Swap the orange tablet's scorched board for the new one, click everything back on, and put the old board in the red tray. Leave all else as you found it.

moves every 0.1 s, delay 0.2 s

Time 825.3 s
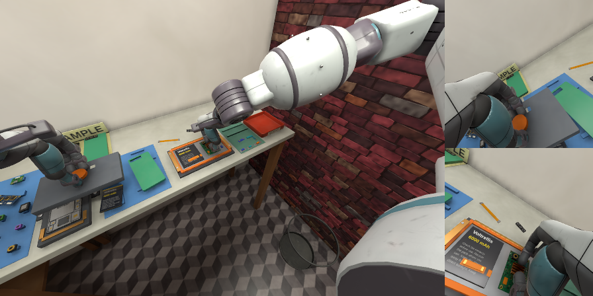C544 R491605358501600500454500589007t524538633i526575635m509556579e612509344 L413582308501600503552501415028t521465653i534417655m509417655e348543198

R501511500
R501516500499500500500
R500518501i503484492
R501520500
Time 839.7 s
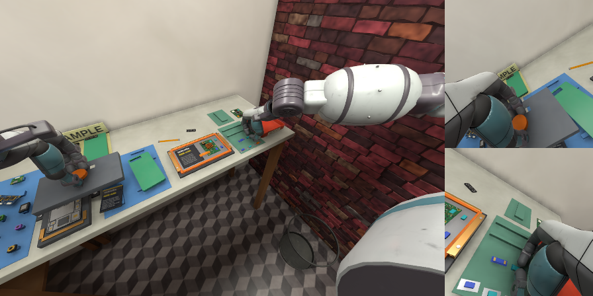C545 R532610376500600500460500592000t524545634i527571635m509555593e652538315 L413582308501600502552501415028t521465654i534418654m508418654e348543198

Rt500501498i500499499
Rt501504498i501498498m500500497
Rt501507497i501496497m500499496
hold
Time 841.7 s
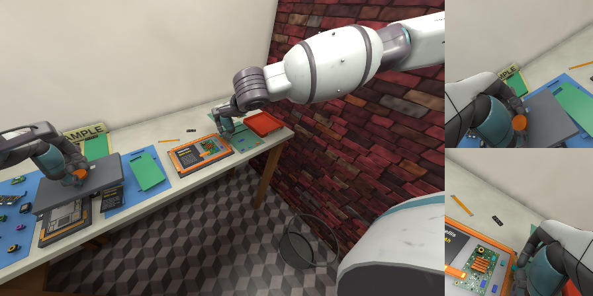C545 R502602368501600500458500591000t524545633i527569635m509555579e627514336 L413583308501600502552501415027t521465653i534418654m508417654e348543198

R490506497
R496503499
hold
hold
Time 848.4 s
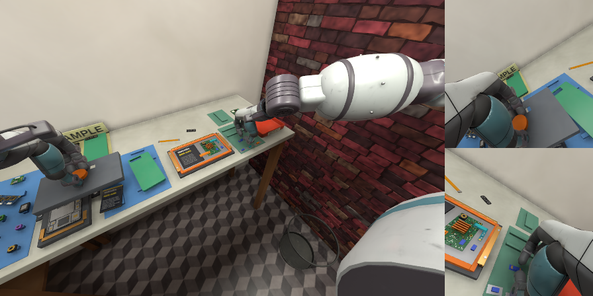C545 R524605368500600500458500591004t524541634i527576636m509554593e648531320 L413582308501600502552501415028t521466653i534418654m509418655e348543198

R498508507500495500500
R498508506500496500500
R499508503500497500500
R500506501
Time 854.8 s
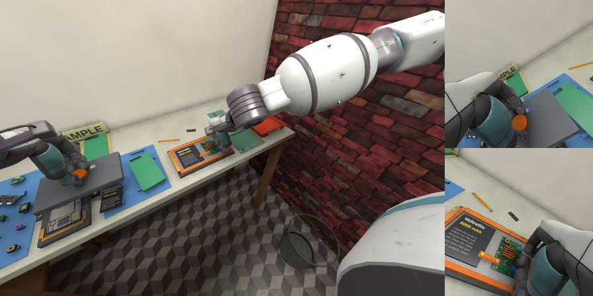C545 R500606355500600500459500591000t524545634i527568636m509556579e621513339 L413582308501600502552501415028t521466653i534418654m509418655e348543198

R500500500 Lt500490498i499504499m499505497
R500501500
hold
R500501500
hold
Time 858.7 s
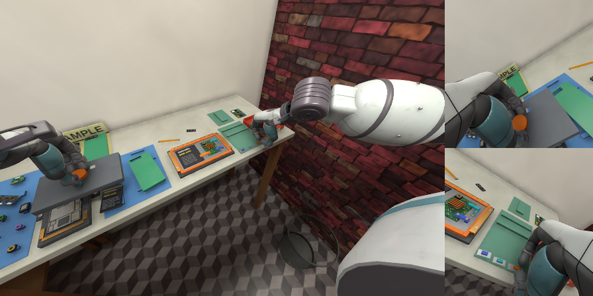C545 R540605363500600499458500591003t524542633i526575635m508555593e661556300 L413582308501600502552501415028t521466653i533418654m509417654e348543198

R498506505501495500500e501496500
R498508506500494500500e500497501
R498508505500495500500e500499501
R499508503500497500500
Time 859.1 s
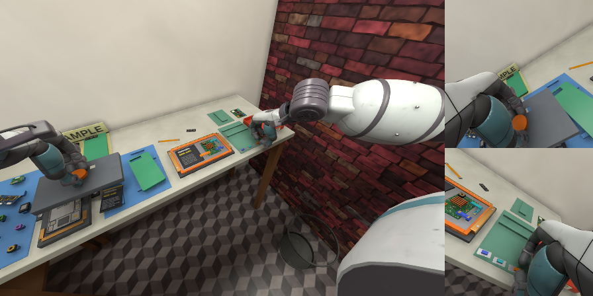C545 R539607365500600500452500588003t524542633i526575635m508555593e661554300 L413582308501600502552501415028t521466653i533418654m509417654e348543198

R499506502
R500504501
hold
hold
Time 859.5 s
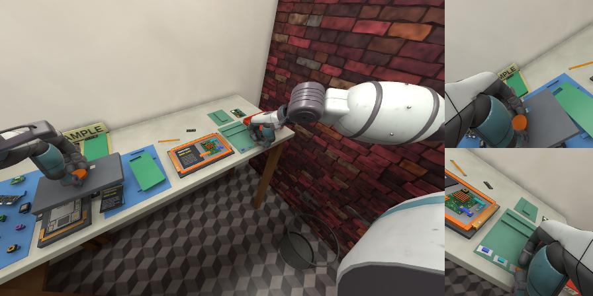C545 R539610366500600500450500586003t524542633i527575635m508555593e661554301 L413582308501600502552501415028t521466653i533418654m509417654e348543198

Rt500502500i500498500
Rt500505500i501495500
hold
Rt500504500i501495500
Rt500503500i500495500
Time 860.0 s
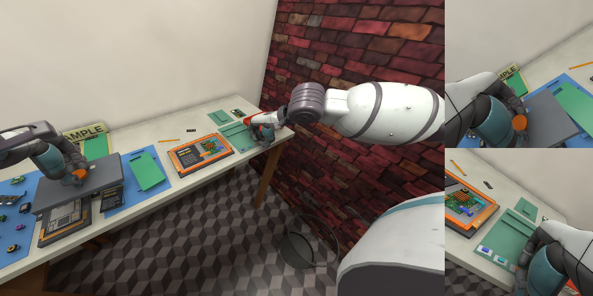C545 R539610366500600500450500586000t524545633i527571635m508555593e661554301 L413582308501600502552501415028t521466653i533418654m509417654e348543198

Rt500499500i500495500
Rt500500499i500499499
Rt500502498i500499498m500500498
Rt500503498m501499496
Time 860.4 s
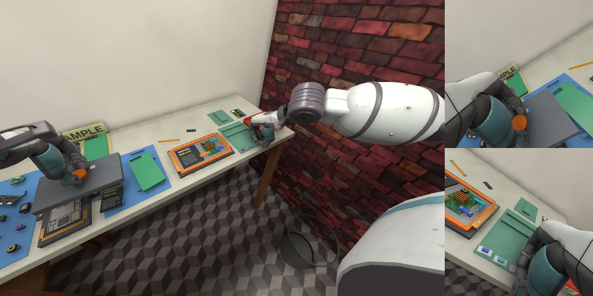C545 R539610366500600500450500586000t524546634i527568636m508555593e661554301 L413582308501600502552501415028t521466653i533418654m509417654e348543198

Rt500503499i500498499
R500499500t500503499i500497499m500500496
R499496500t501504499i501496499m500500496
R497492499i501496498m500500496
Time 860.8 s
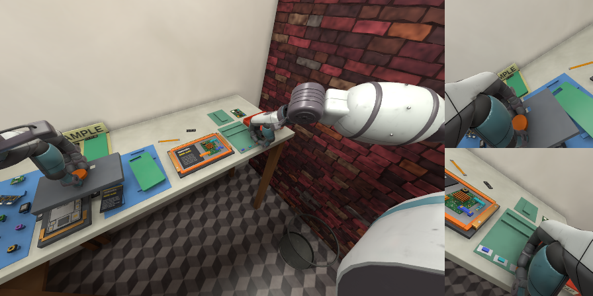C545 R539610366500600500450500586000t524547633i527568635m509554589e661554301 L413582308501600502552501415028t521466653i533418654m509417654e348543198

R493486497t501505498i501495498m500500496
R487482495m500500496
R477482492500501500500i501495497m500500496
R468484489500502500500m500500497
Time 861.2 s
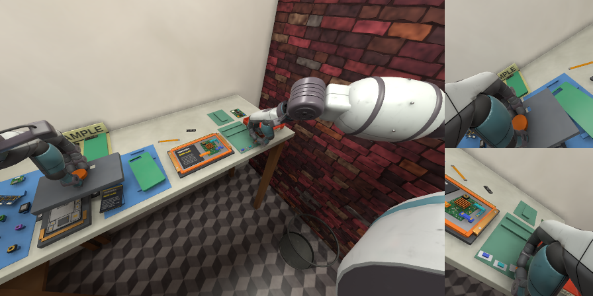C545 R536604365500600500450500586000t524547633i528568636m509554583e659551304 L413582308501600502552501415028t521466653i533418654m509417654e348543198

R459490486500502500500
R454496485500503500500m500501498
R452499483500503500500e448441546
R451499483500503500500e441451544
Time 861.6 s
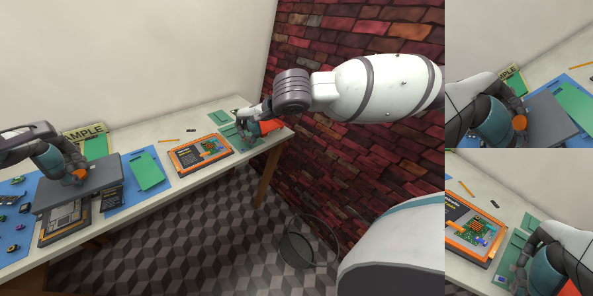C545 R520600359500600500453500588000t524547633i528568635m509555580e646528321 L413582308501600502552501415028t521466653i533418654m509417654e348543198

R452501483500503500500
R453503483500503501500
R458505485500503501500
R465506488
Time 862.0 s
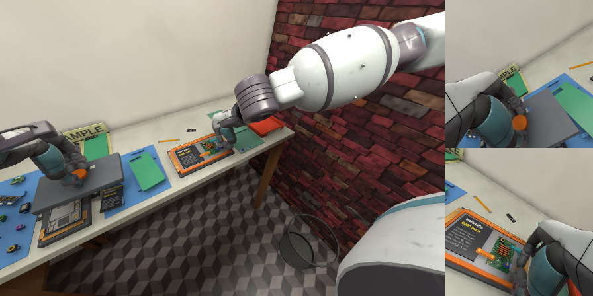C545 R501601353501600500456500590000t524547633i528568635m509555579e627513335 L413583308501600502552501415028t521466653i533418654m509417654e348543198

R476505492
R487504495 Lt501489498m499504499
R495502497
R499501499
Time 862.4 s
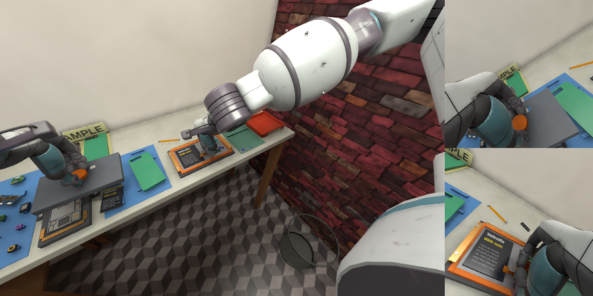C545 R488603348500600500459500591000t524547633i528568635m509555579e604504345 L413583308501600502552501415028t521465653i533418654m509417654e348543198

hold
hold
R500501500
R501502500
R501504499500501500500
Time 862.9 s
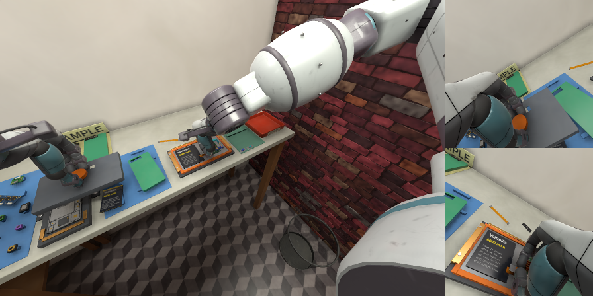C545 R487604348500600500458500591000t524547633i528568635m509555579e603504346 L413583308501600502552501415028t521465654i533417654m508417654e348543198

R501506499
R500505499
R500504500
hold
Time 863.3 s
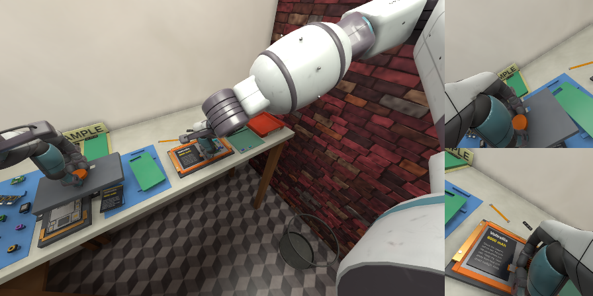C545 R488605347500600500459500591000t524547633i528568635m509555579e603505346 L413583308501600502552501415028t521465654i533417654m508417654e348543198

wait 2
R500504500t501508497i501492496
R500506500t501510496i501490495
R500510500
R501515500i502490495
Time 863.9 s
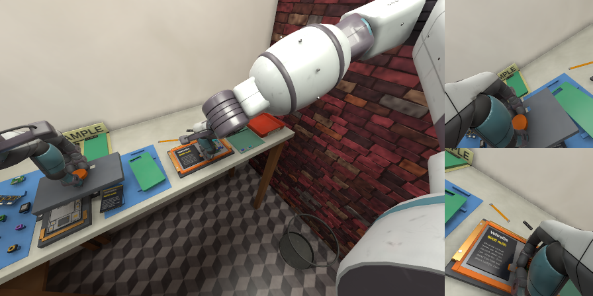C544 R487606348500600500459499591000t524547633i527568635m509555579e603505347 L413583308501600503552501415028t521465654i533417654m508417654e348543198

R501517500499500499500t502511495
R501518500
R501515500
R501511500
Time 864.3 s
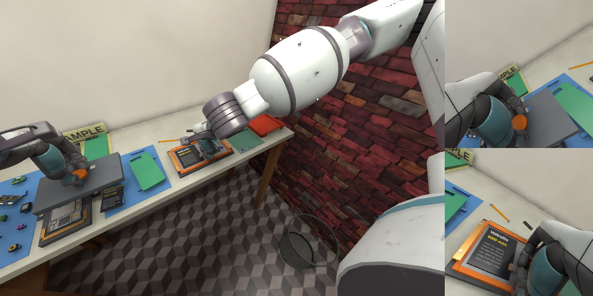C544 R487606348499600501459499591000t524547632i528569634m509555579e602506347 L413582308501600503552502415028t521465654i533417654m508417654e348543199

R500504500
R500499500
R500497500
R500496500
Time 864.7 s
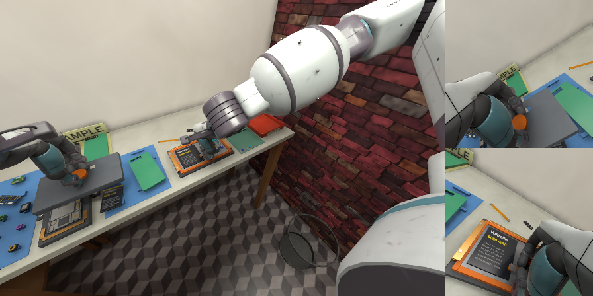C544 R488606348500600500459500591000t524546632i528568635m509555579e603505346 L413583308501600502552501415028t521465654i533417654m508417654e348543198

hold
R500497500
hold
hold
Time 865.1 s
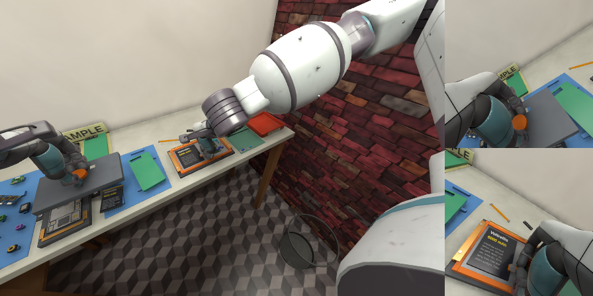C545 R488605347500600500459500591000t524547634i528568636m509555579e603504346 L413583308501600502552501415028t521465654i533417654m508417654e348543198

R500499500t501505497i501495497
R501499500t500500499i500500499
R503497500t500499500i500501500
R506494501
R514491503t500498500i500503500m500500501
R523490505t500495500i499506500m500499507e534509486
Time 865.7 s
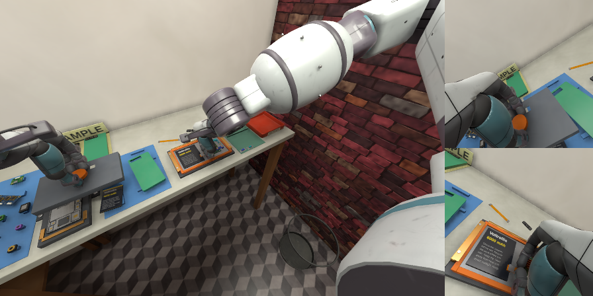C545 R489604348500600500459500591000t524546633i528569636m509555579e605504345 L413583308501600502552501415028t521465654i533417654m508417654e348543198

R534492507m500498509
R542495510m500499509
R547497511m500500507
R549500511
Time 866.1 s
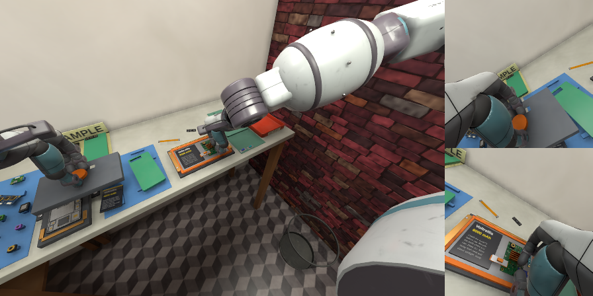C545 R502600351500600500459500591002t524542633i527574636m509553588e624510336 L413582308501600503552501415028t521465654i533417654m508417654e348543198

R548503511500499500500m500501503
R545506511
R537509509
R528510507
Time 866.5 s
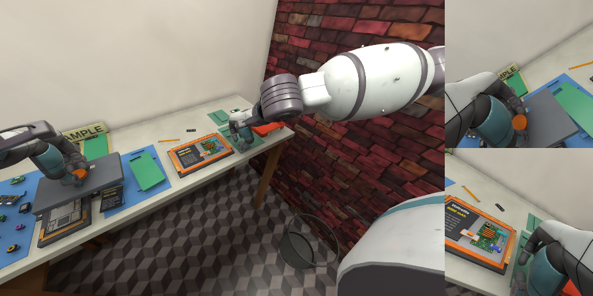C545 R520601355499600500458500591003t524541633i527575636m509554592e644525323 L413582308501600503552501415028t521465654i533417654m508417654e348543198

R518510504
R510507502
R504504501
R501501501
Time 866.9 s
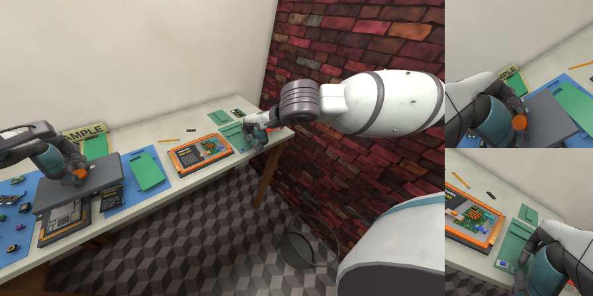C545 R531605357500600500458500591003t524541633i527575636m509555593e657545308 L413582308501600502552501415028t521465654i533417654m508417654e348543198

hold
hold
R499501501500499500500
R499503503500497500500
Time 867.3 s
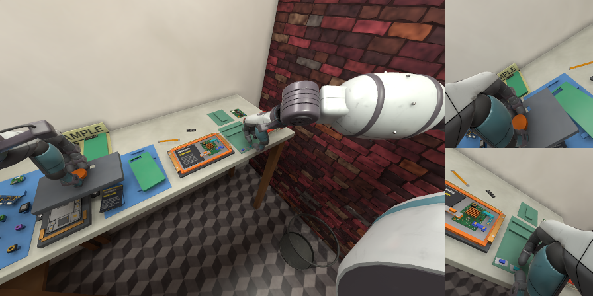C545 R532605358500600500458500591003t524541633i527575636m509555593e657545308 L413582308501600502552501415028t521465654i533417654m508417654e348543198

R498506505500495500500
R498508506500495500500
R498508505500496500500
R499508503500497500500
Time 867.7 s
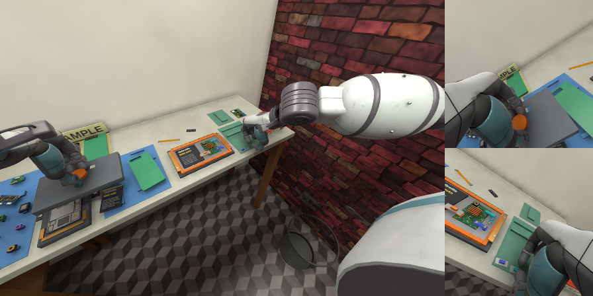C545 R531607360500600500453500588003t524541633i527575636m509555593e657545309 L413582308501600502552501415028t521465654i533417654m508417654e348543198

R500506501
R500504500
Lt500490497i500505499
hold
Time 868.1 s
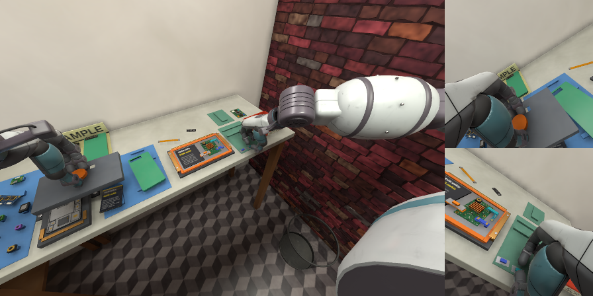C545 R531610361500600500451500587003t524541633i527575636m509555593e656545309 L413582308501600502552501415028t521465654i533417654m508417654e348543198

hold
Rt500504500i500496500
Rt500505500i501495500
Rt500505500i501495500
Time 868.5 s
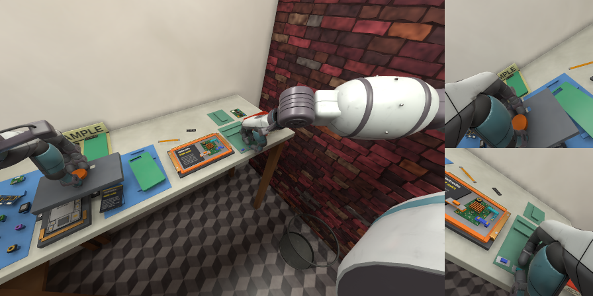C545 R531610361500600500451500587002t524542633i527574636m509555593e656545309 L413582308501600502552501415027t521465653i534417654m508417654e348543198

Rt500504500i501495500
Rt500503500i500495500
Rt500500499i500498499
Rt500502498i500498498m500500497
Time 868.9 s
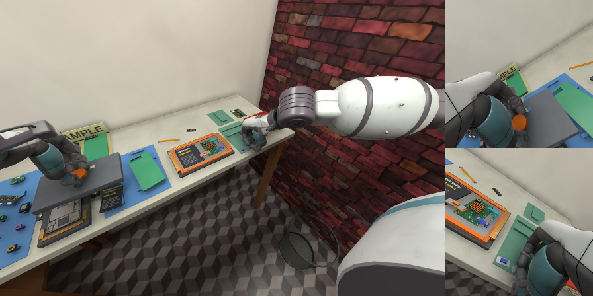C545 R531610361500600500451500587000t524546634i528569636m509555593e656545309 L413582308501600502552501415027t521465653i534417654m508417654e348543198

Rm500499496
Rt501505498i501495498
Rm500500496
R500498500t501506498m500500496
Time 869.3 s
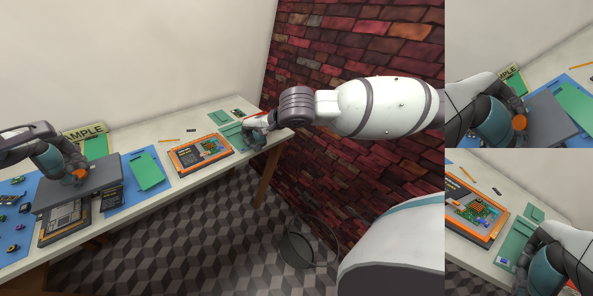C545 R531610360500600500451500587000t524546633i527568635m509554589e656545309 L413582308501600502552501415027t521465653i534417654m508417654e348543198

R500496500i501495497m500500496
R497491501i501494497m500500496
R494485501m500500496
R487482502500501500500
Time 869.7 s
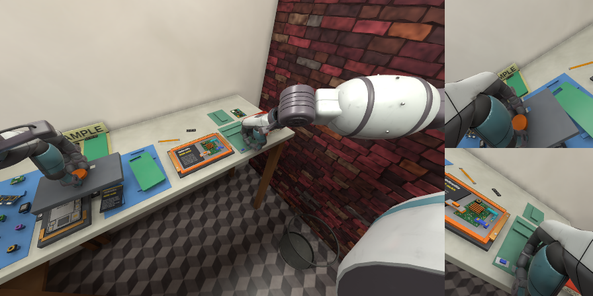C545 R530608361500600500451500587000t524547633i528568636m509554584e656544309 L413582308501600502552501415027t521465653i534417654m508417654e348543198

R478482503500502500500m500500497
R469486504499502499500e467452535
R461492506500503499500m500501498
R456498506500504500500
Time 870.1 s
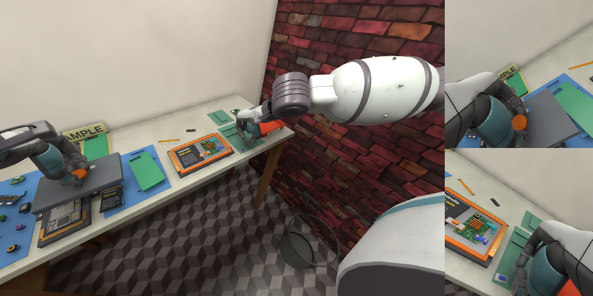C545 R521601362501600500453500588000t524546634i527568636m509554580e648530320 L413582308501600502552501415027t520465653i534417654m508417654e348543198

R454501506500504501500
R458503506500503501500
R465505505501502500500
R474505504501502500500
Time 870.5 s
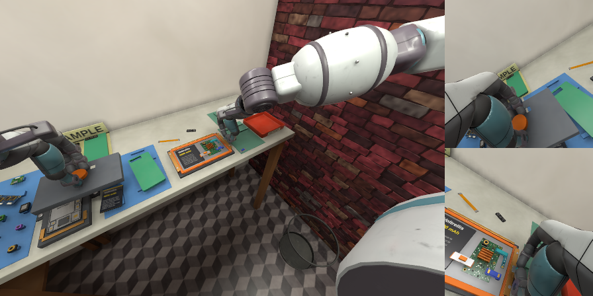C545 R503601364501600499457501590000t524546634i527568636m509555579e625511336 L413583308501600502552501415027t520465653i534417654m508417654e348543198

R484505502
R492504501
Lt502490498i498506499m501504499
hold
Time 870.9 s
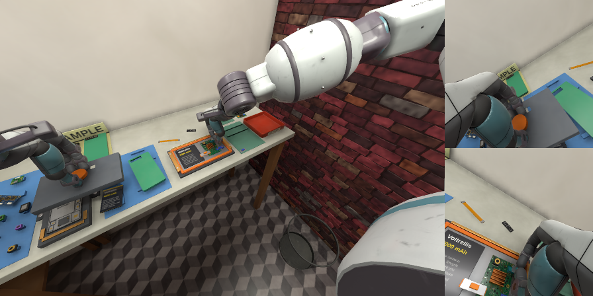C545 R495603366501600500459501591000t524546634i527568636m509555579e614507342 L413583308501600502552501415027t520465653i534417654m508417654e348543198

hold
hold
R500501500
R500502500
R500504501
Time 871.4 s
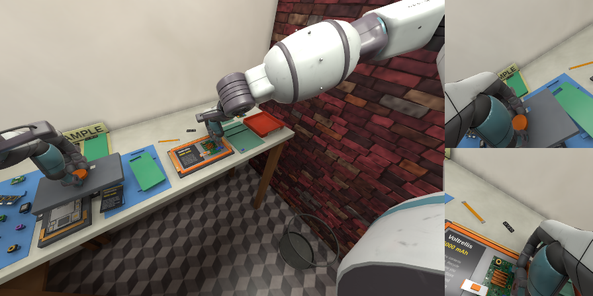C545 R494603366501600500459500591000t524546634i527568636m509555579e614507342 L413583308501600502552501415028t521465653i533417655m509417654e348543198

R500505501500500501500
R500505500
R500503500
R500503500
